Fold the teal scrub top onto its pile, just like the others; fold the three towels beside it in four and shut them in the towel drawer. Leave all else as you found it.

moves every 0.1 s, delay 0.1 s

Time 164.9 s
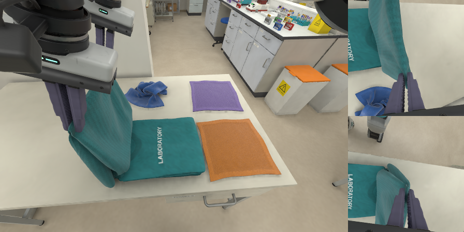C548 R448557292463593497408463492007e548501294 L443557350463593497407463492007e423498292 E500549

hold
hold
hold
hold
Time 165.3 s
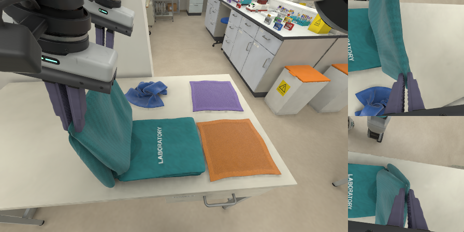C548 R448557292463593497408463492007e548501294 L443557350463593497407463492007e423498292 E500549

hold
R502500500 L501500500
R504501500 L504501500
R507502501 L508502501
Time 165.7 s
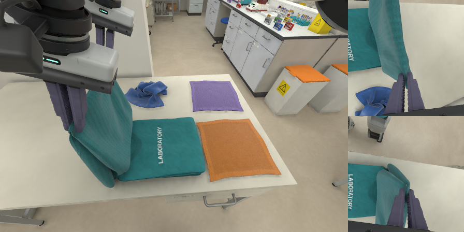C548 R448557292463593497408463492007e549501294 L444557350463593497407463492007e424498292 E500549

R510503501 L510503501
R513504501 L512504501
R515504501 L515505501
R517505501 L518505501
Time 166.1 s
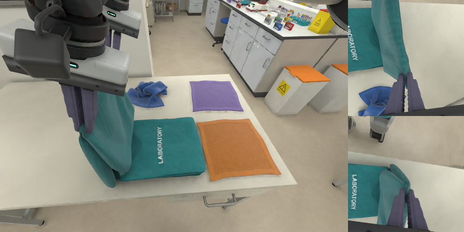C548 R453558292463593497408463492007e552501295 L448558351463593497407463492007e426499293 E500549

R519506501 L519506501
R520507502e520500500 L520507502
R520507502e520500500 L520507502
R521508502 L520507501
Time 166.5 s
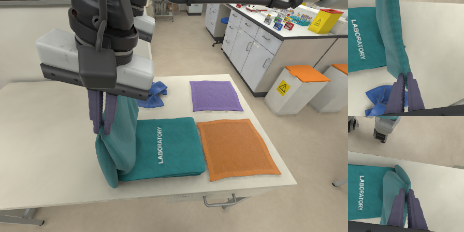C548 R461561293463593497408462493007e561502295 L456561351463593497408463492007e433501295 E500549

R521509501 L520508501
R520509501 L520509502
R519508502 L520509502
R518508502 L519509502
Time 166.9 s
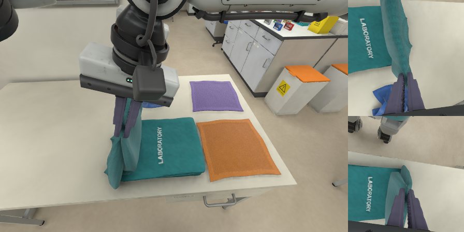C548 R471566294462593497408462492007e572505295 L466565352463593497408463492007e443505297 E500549

R517509501 L517509502
R516509501 L516508501
R515508501 L515508501
R514508501 L514508501
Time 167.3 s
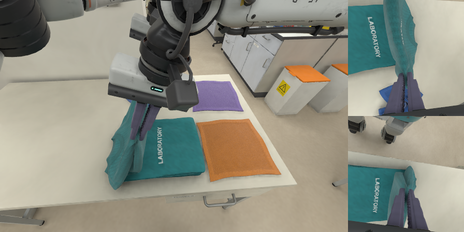C548 R478569294463593497408462492007e579508295 L474569353463593497407463492007e450509298 E500549

R512508501 L512508501
R510507501 L510507501
R509505501 L509506501
R508504501 L507505501
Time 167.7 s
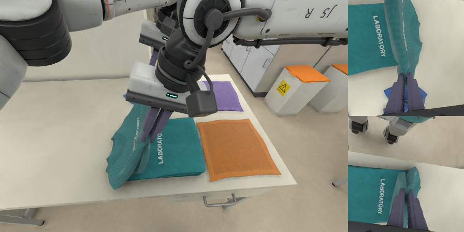C548 R482572295463593497408462493007e583510294 L478572353463593497408463492007e454511298 E500549

R506504500 L506504500
R504503500 L504502500
R502502500 L503501500
R501501500
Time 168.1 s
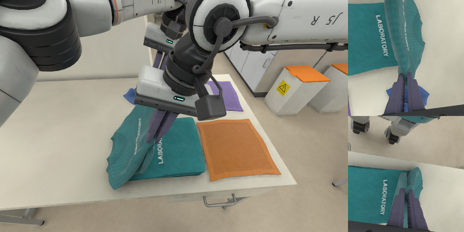C548 R485574295463593497408463492007e585511294 L480574353463593497407463492007e457513298 E500549

hold
L500500500
hold
hold
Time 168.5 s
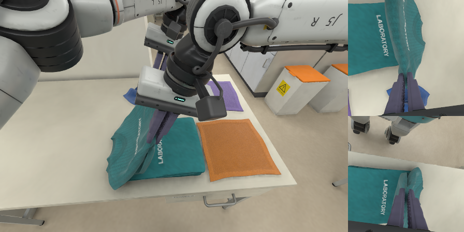C548 R485574295463593497408463492007e585511294 L480574353463593497407463492007e457513298 E500549

hold
L499500500 B500500499
R499500500 L498500500 B500500498
L498500500 B500500496
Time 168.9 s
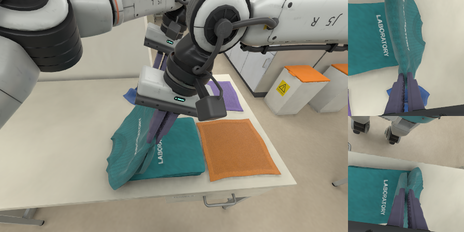C548 R485574295463593497408463492007e585511294 L480574353463593497407463492007e457513298 E500549

R498500500 L498499499 B500500495
R498499500500499500500 L497499499499499500500 B500500493
R497499499 L495500499 B500500492
R496500499500499501500 L494500499500499501500 B500500490
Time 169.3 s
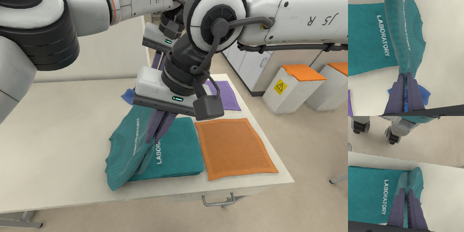C548 R484574295463593496408463492007e584511295 L479574353463593496407463492007e456513298 E500549

R495500499500498501500e496497500 L492499499500498501500 B500500489
R495500499500498500500e495496500 L491500499500498500500 B500500487
R495499499500498500500e494499501 L489500498500498500500e488493500 B500500486
R493500499500498500500 L488500498500498500500e488492499 B500500485
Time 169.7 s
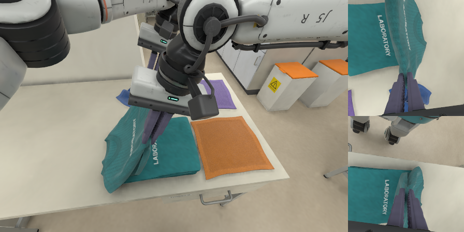C548 R482574294463593495408463489007e582510295 L475574352463593496408463489007e451511298 E500549

R493500498500497500500 L487500497500497500500 B500500484
R492500498500497500500 L486500497500497500500 B500500482
R491499498500497501500 L485499497500497500500 B500500481
R491500498500497501500 L484500496500497500500 B500500481
